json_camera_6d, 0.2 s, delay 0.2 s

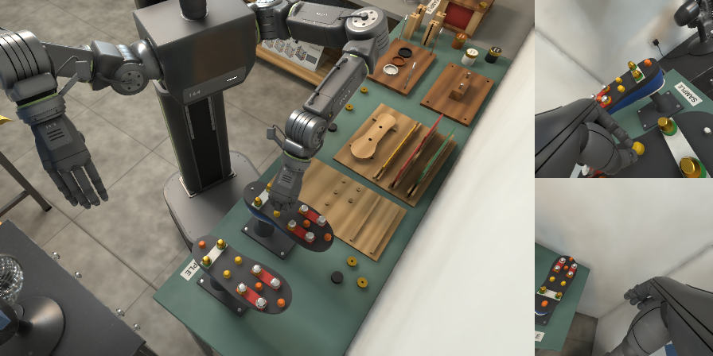R -293 -4 645, -2 55 83, 52 71 -46, 81, tips 13 -10 103, 18 89 104, 3 90 105, -11 90 102, -24 88 86. L 26 61 916, -2 55 84, 43 -75 50, 0, tips 12 -30 104, 14 -45 106, 6 -37 57, -8 -34 51, -18 -34 46. Base. Camera 1015, 2 -55 -83
{"right": {"position": [-0.293, -0.004, 0.645], "rotation": [0.852, -0.430, 0.300, 0.524, 0.715, -0.463], "gripper": 0.081, "thumb": [0.013, -0.010, 0.103], "index": [0.018, 0.089, 0.104], "middle": [0.003, 0.090, 0.105], "ring": [-0.011, 0.090, 0.102], "little": [-0.024, 0.088, 0.086]}, "left": {"position": [0.026, 0.061, 0.916], "rotation": [-0.904, -0.365, 0.222, 0.427, -0.753, 0.501], "gripper": 0.000, "thumb": [0.012, -0.030, 0.104], "index": [0.014, -0.045, 0.106], "middle": [0.006, -0.037, 0.057], "ring": [-0.008, -0.034, 0.051], "little": [-0.018, -0.034, 0.046]}, "base": [0.000, 0.000, 0.000]}

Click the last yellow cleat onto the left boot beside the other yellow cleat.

{"right": {"position": [-0.293, -0.005, 0.645], "rotation": [0.852, -0.430, 0.300, 0.524, 0.715, -0.463], "gripper": 0.081, "thumb": [0.013, -0.010, 0.103], "index": [0.018, 0.089, 0.104], "middle": [0.003, 0.090, 0.105], "ring": [-0.011, 0.090, 0.102], "little": [-0.024, 0.088, 0.086]}, "left": {"position": [0.050, -0.023, 0.951], "rotation": [-0.784, -0.524, 0.333, 0.620, -0.650, 0.439], "gripper": 0.015, "thumb": [0.013, -0.020, 0.105], "index": [0.012, -0.059, 0.105], "middle": [0.006, -0.037, 0.062], "ring": [-0.008, -0.033, 0.055], "little": [-0.018, -0.033, 0.049]}, "base": [0.000, 0.000, 0.001]}
